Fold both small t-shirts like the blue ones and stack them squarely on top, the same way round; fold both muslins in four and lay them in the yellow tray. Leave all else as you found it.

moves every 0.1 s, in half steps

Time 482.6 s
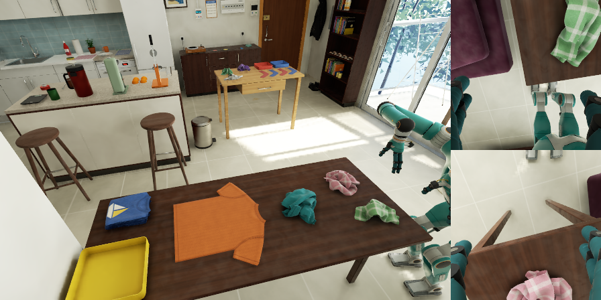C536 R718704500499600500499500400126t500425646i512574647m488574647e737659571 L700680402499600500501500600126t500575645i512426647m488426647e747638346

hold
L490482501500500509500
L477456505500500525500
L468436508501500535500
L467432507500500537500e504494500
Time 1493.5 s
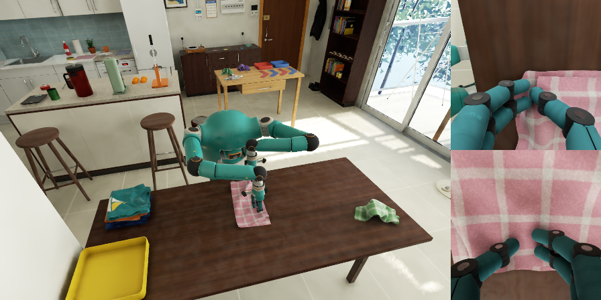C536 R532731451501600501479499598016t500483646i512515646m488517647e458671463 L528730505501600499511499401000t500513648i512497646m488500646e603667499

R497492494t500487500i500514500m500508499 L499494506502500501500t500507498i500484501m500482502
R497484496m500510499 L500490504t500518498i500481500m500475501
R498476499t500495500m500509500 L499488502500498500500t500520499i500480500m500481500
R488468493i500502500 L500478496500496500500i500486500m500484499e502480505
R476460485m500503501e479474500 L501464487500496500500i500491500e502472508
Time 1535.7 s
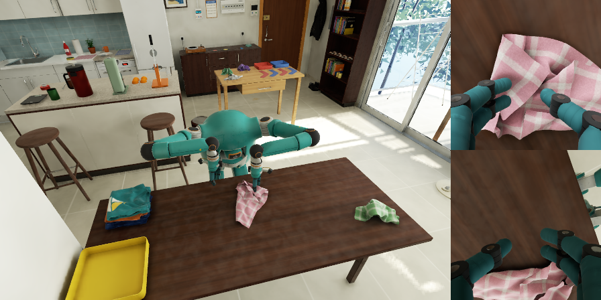C536 R477709481500600499520501598034t500475645i512525647m488525647e402655475 L531722478500600498472498404034t500526645i512475647m488475647e603660501

R501504510502468501500e505498498 L493500505500534500500
R501504510500468500500 L493500505501534498500
R501504510500470500500 L493500505503534499500
R503504511500470500500 L492502507502534501500
R501504510500468500500 L492502507502534501500
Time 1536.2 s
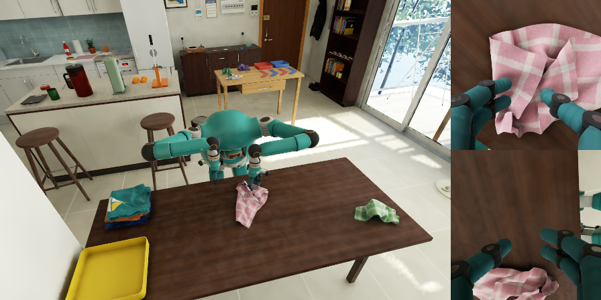C536 R477710484500600500490500600034t500475645i512525647m488525647e403655475 L529722480500600499443499418034t500526645i512475647m488475647e602661500

R501504510500468500500 L494500506500534500500
R501504510501470498500 L493500505500534500500
R501504510501470498500 L492500507503536499500e491496495
R501504510500472500500 L494500506503532499500
R502502505500482500500 L496500503500520500500
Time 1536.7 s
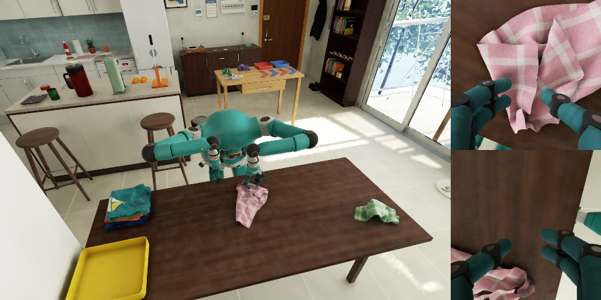C536 R477711486500600500464500593034t500475645i512525647m488525647e404657474 L527722482500600500421500439034t500526645i512475647m488475647e600661499

hold
R500500500
hold
L499502502
L499512506
L496522511
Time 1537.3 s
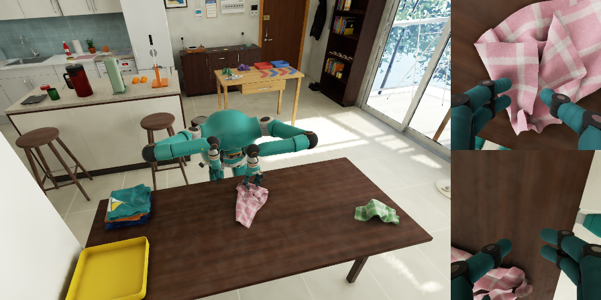C536 R478711486500600500463500593034t500475645i512525647m488525647e404657474 L527724483500600500420500440034t500526645i512475647m488475647e600662499

L495526513
L495526513
L494528515
L495526513
L498516508
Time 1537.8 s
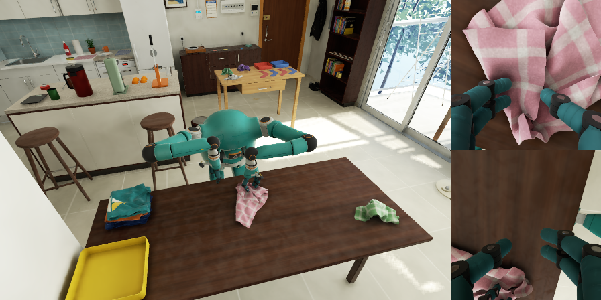C536 R477711486500600500463500593034t500475645i512525647m488525647e404657474 L525731486500600500420500440034t500526645i512475647m488475647e599666497

hold
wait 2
Lt500495500i500506500m500506500
L502500501
Lt500495500i500506500
L504500502t500495500i500506500m500506500
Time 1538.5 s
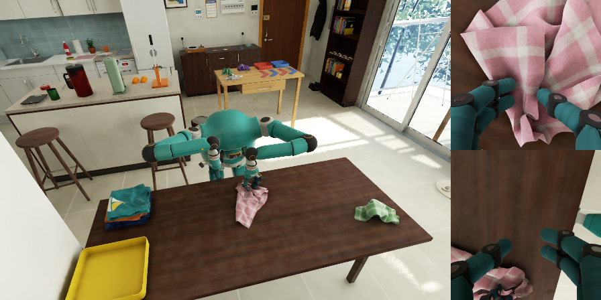C536 R478711486500600500463500593034t500475645i512525647m488525647e404657474 L525731486500600499420500440024t500521645i512480647m488480647e600666497

Lt500495500i500506500m500506500
L502500501t500495500i500506500m500506500
L501500503t500495500i500506499m500506499
Lt500495500i500506499m500506499
L502500501t500495500i500506500m500506500
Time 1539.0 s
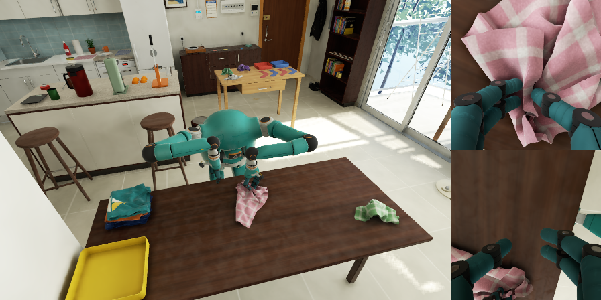C536 R478711486500600500463500593034t500475645i512525647m488525647e404657474 L526731487500600499420500440009t500514645i512488647m488488646e600666498

L504500502t500495500i500505500
Lt500495500i500505500m500505500
L502500501t500495500i500505500m500505500
Lt500495500i500505500m500506500
Lt500494500i500506500m500506500
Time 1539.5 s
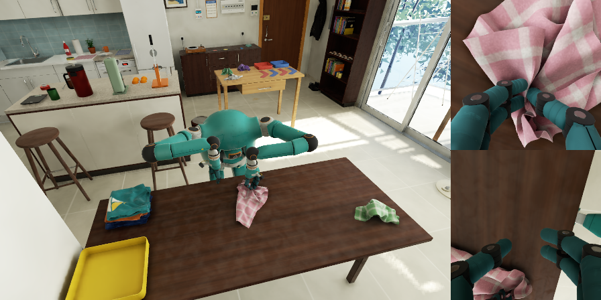C536 R478711486500600500463500593034t500475645i512525647m488525647e404657474 L527731487500600499420500440000t500509647i512494648m488493648e601666498

Lt500497499i500504499m500505499
Lt500492497i500506497m500507497
Lt500487494i500510495m500511495
Lt500484493i500512495m500513494
hold
hold
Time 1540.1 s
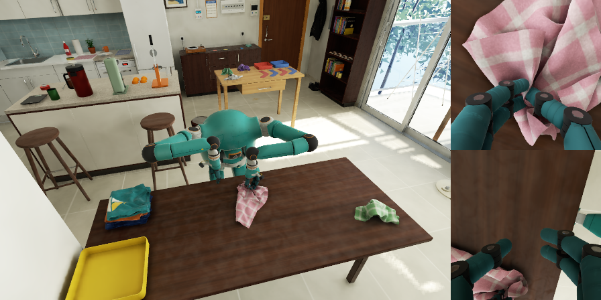C536 R478711486500600500463500593034t500475645i512525647m488525647e404657474 L527731487500600499420500440000t500508647i512496648m488495648e601666498

hold
hold
hold
R509504505500490500500 L504486505500490500500
R518510510500480500500 L508472507500480500500
R524512511500476500500 L511464506500476500500
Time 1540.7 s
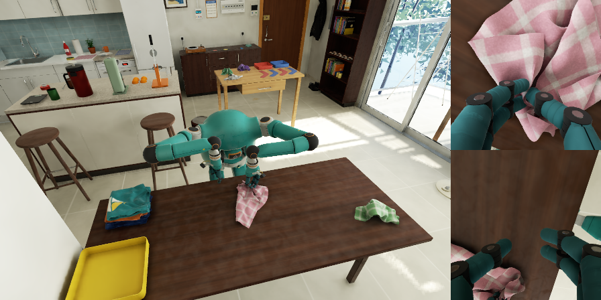C536 R479712487500600500456500590034t500475645i512525647m488525647e406657472 L527728488500600499424500434000t500508647i512496648m488495648e602665499

R524512511500476500500 L512466507500476500500
R529512509500478500500e538500485 L514476508500472500500
R536512509500478500500 L518486510500466500500
R540510506500476500500 L518490512501462498500e516482516
R540512506500476500500 L519492511501462498500
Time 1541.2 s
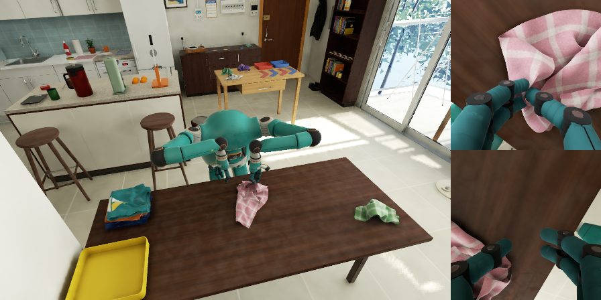C536 R488715490500600500438500578034t500475645i512525647m488525647e417659467 L531722490500600499446500416000t500508647i512496648m488495648e605660503

R539512508500478500500 L519492511500464500500
R539512508500478500500 L521490512500464500500
R539512508500476500500 L519490511500464500500
R539512508500476500500 L519490511500462500500
R540512506498478499500 L518492512500462500500
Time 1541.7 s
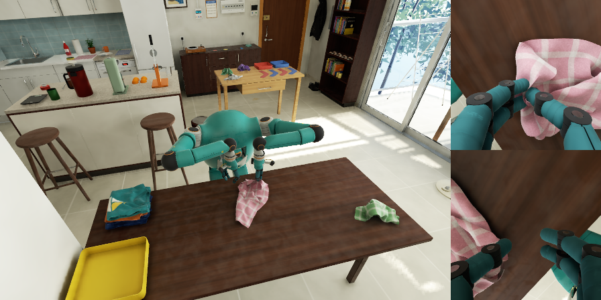C536 R498718492500600500422500563034t500475645i512525647m488525647e430662463 L537720493500600500478500402000t500508647i512496648m488495648e610658508

R537512507499480497500 L517492511500466500500
R522506505501486498500 L511494506500480500500
R508502502 L504498502
hold
hold
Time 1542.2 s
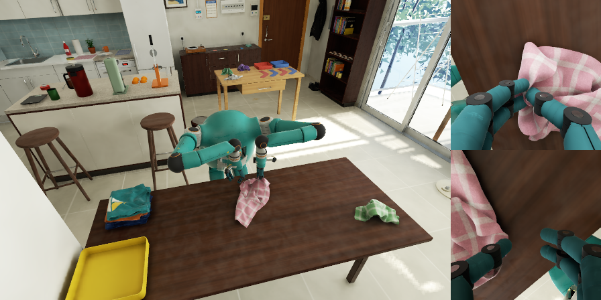C536 R504720493500600500416500555034t500475645i512525647m488525647e436664462 L539718495500600500494500400000t500508647i512496648m488495648e613657510

hold
hold
L500500500500498500500
hold
hold
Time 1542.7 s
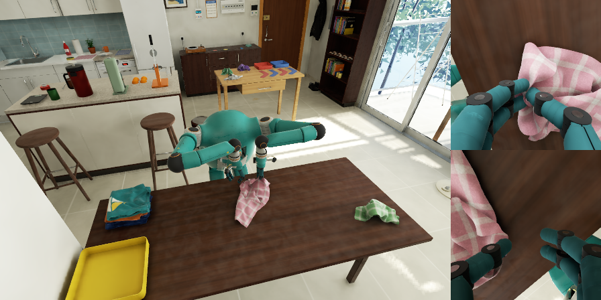C536 R504720493500600500416500555034t500475645i512525647m488525647e435664462 L539718495500600500495500400000t500508647i512496648m488495648e613657510

hold
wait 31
R528506490e526500498
R552514481e548504497
R541522484
R515526494
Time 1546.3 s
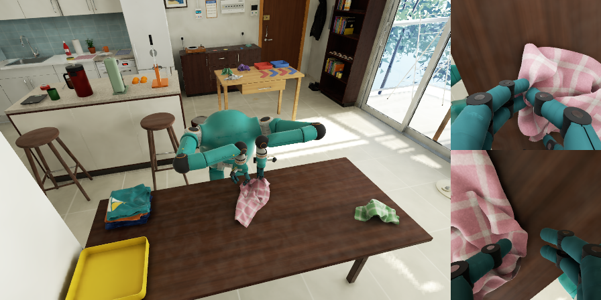C536 R511723490500600501416500555034t500475645i512525647m488525647e442665462 L539718495500600500495500400000t500508647i512496648m488495648e613656510

R500526500
R500528500
R500528500
R500526500
R500516500
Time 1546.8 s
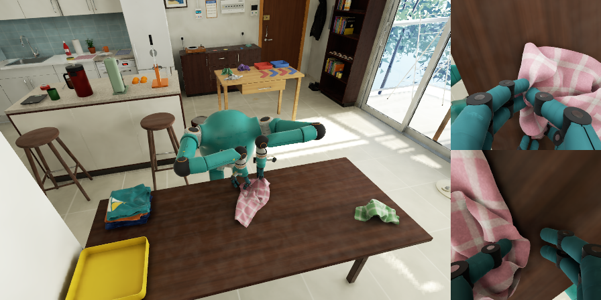C536 R511730490501600500416500555034t500475645i512525647m488525647e442670461 L539718495500600500495500400000t500508647i512496648m488495648e613656510

hold
hold
R501500498t500503501i500496500m500496500
Rt500504501i500495500m500495500
R503500499
R503500499t500505500i500495500m500495500
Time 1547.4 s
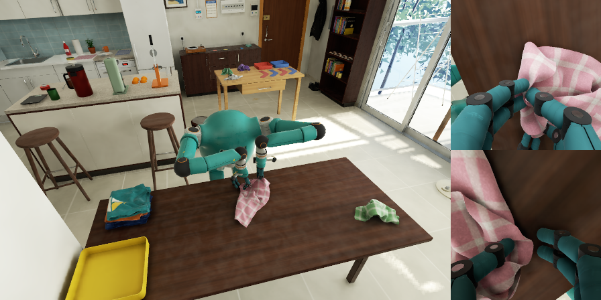C536 R512730490501600500416500555026t500478646i512521647m488521647e442670461 L539718495500600500495500400000t500508647i512496648m488495648e613656510

R504500497t500506500i500495500m500495500
Rt500506500i500495500m500495500
R503500499t500506500i500495500m500495500
R503500499t500506500i500495500m500495500
R504500497t500506500i500495500m500495500
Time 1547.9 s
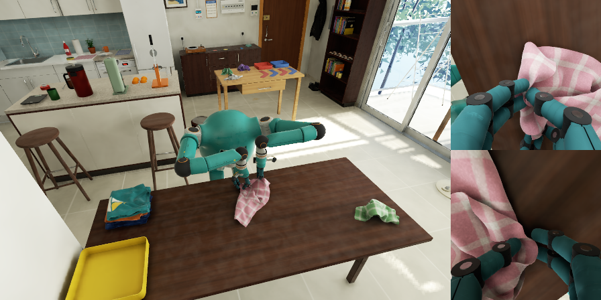C536 R512730489501600500416500555010t500487646i512514647m488514647e443670461 L539718495500600500495500400000t500508647i512496648m488495648e613656510

Rt500506500i500495500m500495500
R501500498t500506500i500495500m500495500
R501500498t500506500i500495500m500495500
Rt500506500i500495500m500495500
Rt500506500i500494500m500495500
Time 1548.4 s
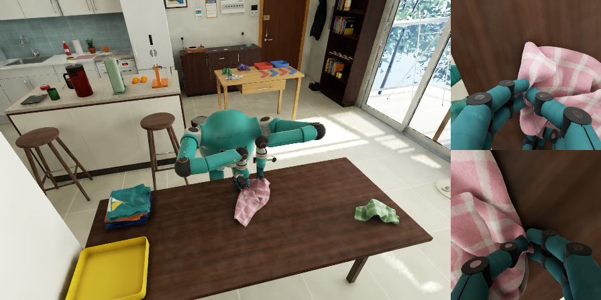C536 R513730489501600500416500555000t500494646i512508647m488508647e443670461 L539718495500600500495500400000t500508647i512496648m488495648e613656510

R502500501i500494500m500494500
Ri500493499m500493499
Rt500506497i500495498m500496498
Rt500511495i500492496m500493496
Rt500515493i500489495m500490495
Rt500515492i500488494m500489495
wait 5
R493482496496510500500 L501490498498498499500
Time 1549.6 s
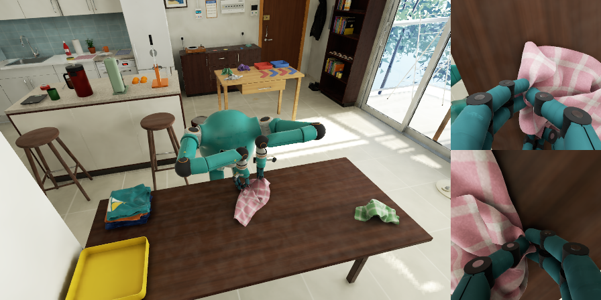C536 R513730489501600500416500555000t500495647i512507648m488505647e443670461 L539718495500600500495500400000t500508647i512496648m488495648e613656510

R488462493494520499500 L502480496496494500500
R485454494494522499500 L500476496494492499500
R485454494495522497500e483462506 L500478496494492499500e497494501
R485456494495524497500 L500478496494492499500e497482505
R487454491494524499500 L502474492494492499500e497474510
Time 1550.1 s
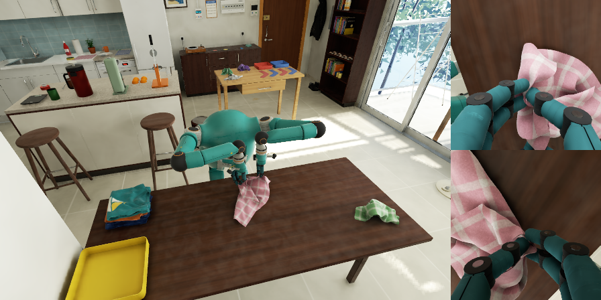C536 R509719487502600495429505570000t500496647i512507648m488505647e439662463 L539713493501600495501495400000t500508647i512496648m488495648e612653512

R487446477492524498500 L504462480492492498500
R491436463491524495500 L508450465489492499500
R490430456489522494500 L509444459489492499500
R491430454489522494500 L509442459489490499500
R491430454489524494500 L509442459487490499500
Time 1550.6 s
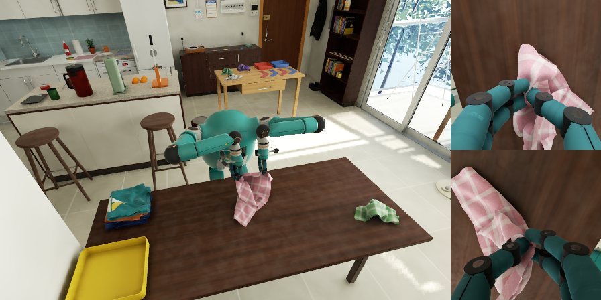C536 R506702478504599486446514583000t500496646i512507648m488505647e433653465 L541700485503599486509486401000t500508647i512496648m488495648e612647514

R491432454489522494500e484462516 L509442459487490499500
R493432455489522494500e484462516 L509444459488492498500
R491432454489522496500e490466515 L508444456488492498500
R496434445487518495500 L510442448488494498500
R503438436487510495500 L515440440486496497500
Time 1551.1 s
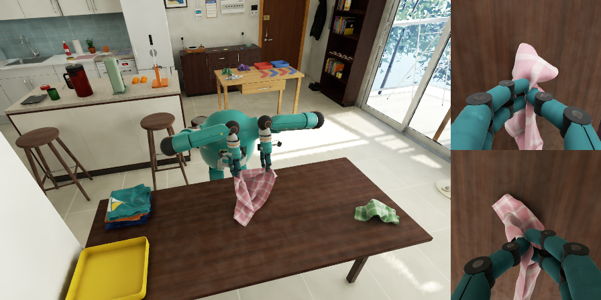C536 R505684465506597475464526590000t500496646i512507648m488505647e430644469 L543684473505597475517474405000t500508647i512496648m488495648e609642514

R505440432485508494500 L516440434486498497500
R504440431485508494500 L517440432485498499500
R504440431485506494500 L518440434483498498500e483482498
R505440429484506496500 L518440434484498496500e480478498
R503440429484508496500 L519440433484498496500
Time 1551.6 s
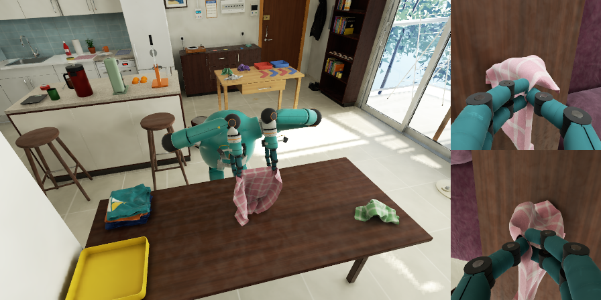C536 R508667446509592463472538588000t500496646i512507648m488505647e433639471 L547667454508592462517461409000t500508646i512496648m488495648e604637513

R500440429485508494500 L520440431484498496500
R500440429485508494500e515478510 L519440433484498496500
R501440428484508496500 L521440434485498499500
R501440428484508496500 L523440433483498498500
R499444431484508496500 L524444436484498496500
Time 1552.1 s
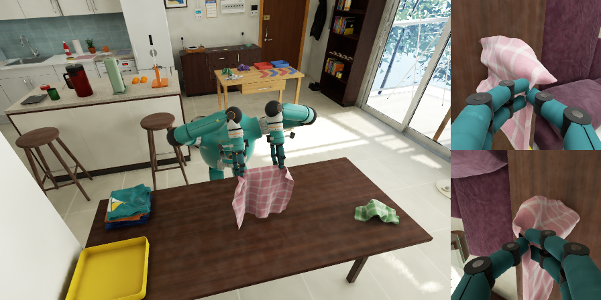C536 R510651428511586451480550584000t500496646i512507648m488506648e439634473 L550650436509586450517449416000t500508646i512496648m488495648e596633509

R495464456 L518466460
R492488482494502499500 L513488484
L513500498498496499500
R491502495
hold
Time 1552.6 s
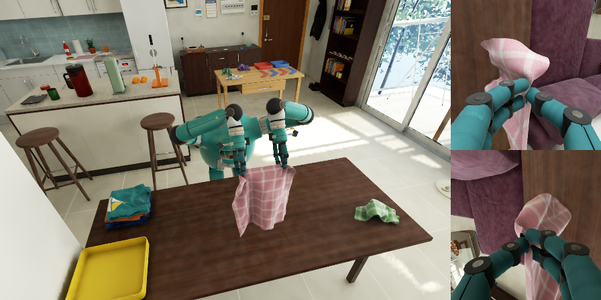C536 R511646423512584446482555582000t500496646i512507648m488507648e441633474 L551646431511584447517446418000t500508646i512496648m488494648e593632508

hold
hold
hold
hold
hold
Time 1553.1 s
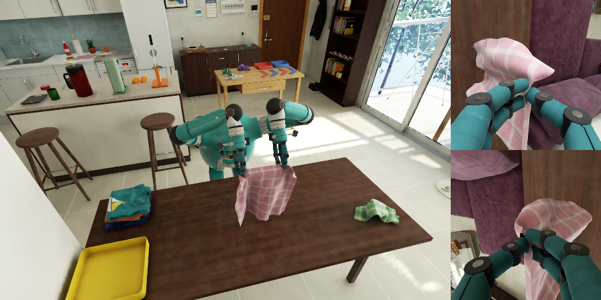C536 R511646423512583446482555582000t500496646i512507648m488507648e441633474 L551646431511584447517446418000t500508646i512496648m488494648e593632508

hold
hold
hold
hold
hold
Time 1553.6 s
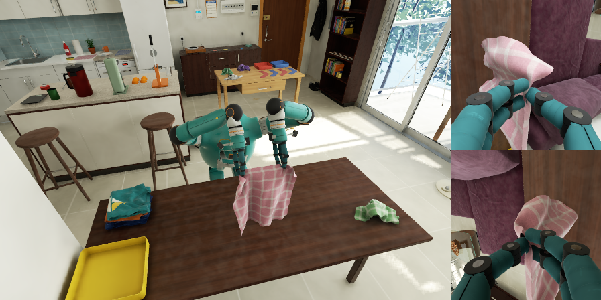C536 R511646423512583446482555582000t500496646i512507648m488507648e441633474 L551646431511584447517446418000t500508646i512496648m488494648e593632508

hold
hold
hold
hold
hold
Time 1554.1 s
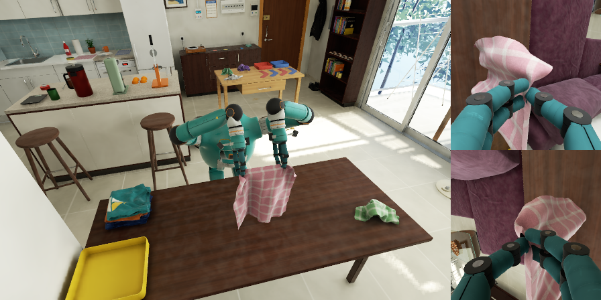C536 R511646423512583446482555582000t500496646i512507648m488507648e441633474 L551646431511584447517446418000t500508646i512496648m488494648e593632508

hold
hold
hold
hold
hold
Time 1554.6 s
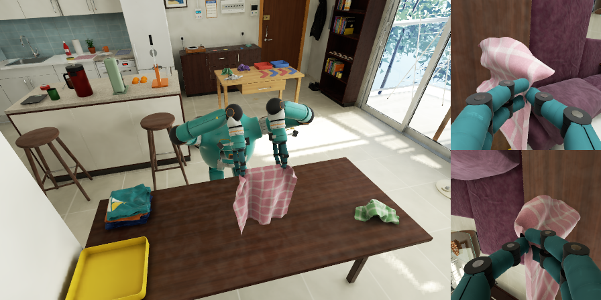C536 R511646423512583446482555582000t500496646i512507648m488507648e441633474 L551646431511584447517445418000t500508646i512496648m488494648e593632508

hold
R495506463 L511506467498498499500
R498508433499502502500 L509508434
R501512419497502501500 L508512420
R501514428 L506512428498498499500
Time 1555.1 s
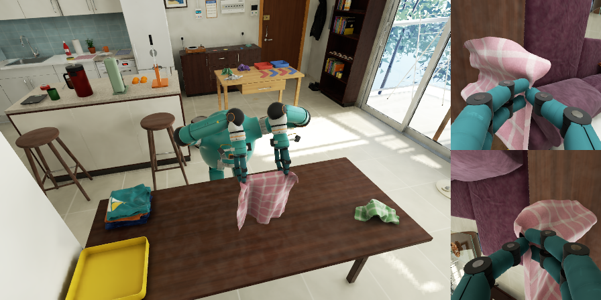C536 R512646412512583446483555582000t500496646i512507648m488507648e447634473 L551647420511584446517445418000t500508646i512496648m488494648e586633504

R499524465502500501500 L503524465500498500500
R495538504506500501500e483512493 L500538504504500500500
R494546524508500502500 L500546525507500499500
R492550527508500502500 L497548530509500500500
R489554537508500502500 L495554538510498503500
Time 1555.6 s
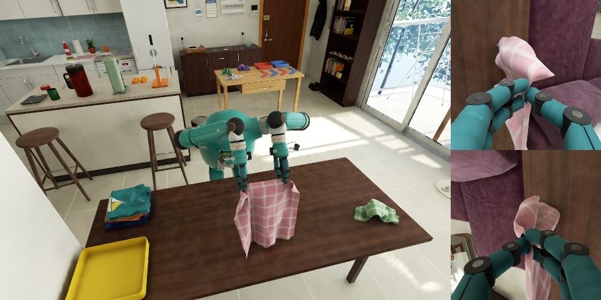C536 R511656412511586450482551584000t500496646i512507648m488507648e445638471 L550656420511586450517449416000t500507646i512496648m488494648e587637502

R487558548510500503500 L494558549510498503500
R488558555510500503500 L493558558511500501500e541512516
R487558557511500501500 L492556560511500501500
R487558557511500501500 L491558557511500501500
R488560555512500502500 L491560557511500501500
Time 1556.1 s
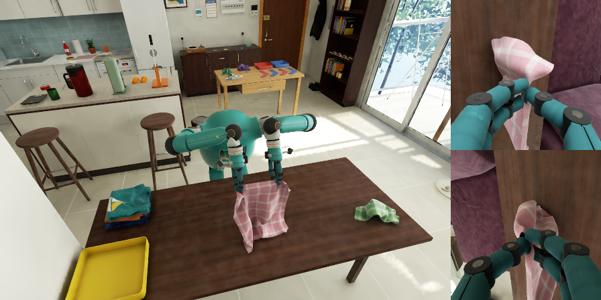C536 R508670426509590457482544588000t500496646i512507648m488507648e435644469 L547670434509590457518456412000t500508646i512496648m488494648e597641505

R488558555512500502500e470518497 L491558557511500501500
R486558559511500501500e473512499 L491558559511500504500
R486562563510500503500 L490562563511498504500
R487566566512498502500 L488566567512498502500
R486568567514498503500 L487566568515500501500
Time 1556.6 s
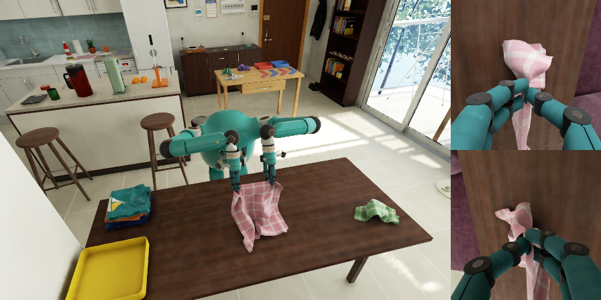C536 R505686442507593465481536591000t500496646i512507648m488507648e428648468 L544686450507594465520465409000t500507646i512496648m488494648e604646507

R485568569514500503500 L487566568514500503500
R485566569514500503500 L489566569512500502500
R485566569514500503500 L489566569512500502500e515514506
R485568569512500502500 L486566570514500503500
R485568569512500502500e490518497 L488568571514500503500
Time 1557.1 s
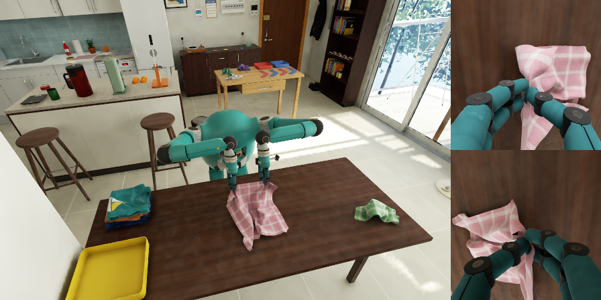C536 R501703460505597476481525595000t500496646i512507648m488507648e424655466 L540703468505597476520475405000t500507646i512496648m488494648e608650509

R485568569514498503500 L488568571515500501500
R486566570519498503500 L489566569517500502500
R486568570519500503500 L487566568519500503500
R486566567517500502500 L487566568518500505500
R486554559516500504500 L490554560516500504500
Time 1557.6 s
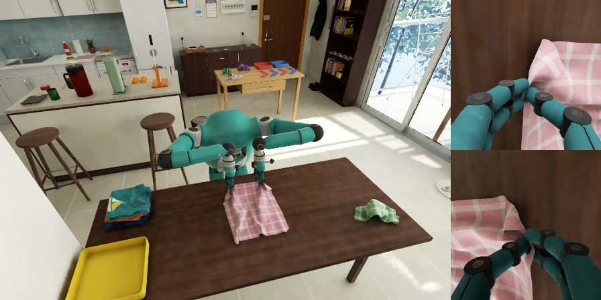C536 R497720478502599489480511597000t500496646i512507648m488506648e424662465 L537720486502599489520489403000t500507646i512496648m488495648e609657507

R489542549514500503500 L492542548514500503500
R492538544512498502500 L493536542512500502500
R492534539512498502500 L494534540512500502500e500514496
R493522526 L497522526
R496510511504500500500
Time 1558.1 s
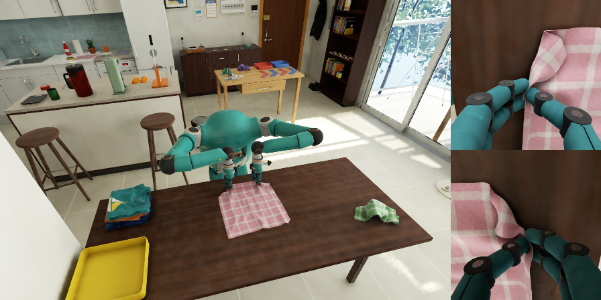C536 R495729488500600499480501598000t500496646i512507647m488506648e425667463 L535729497500600499521499402000t500507646i512496648m488495648e609662505

L500502504
L501502503
hold
Ri500488495
R498500504t500507495i500493496m500494496 L501500503t500492495i500505496m500506496
R498498504t500495498i500503498m500503498 Lt500503498i500495498m500496498
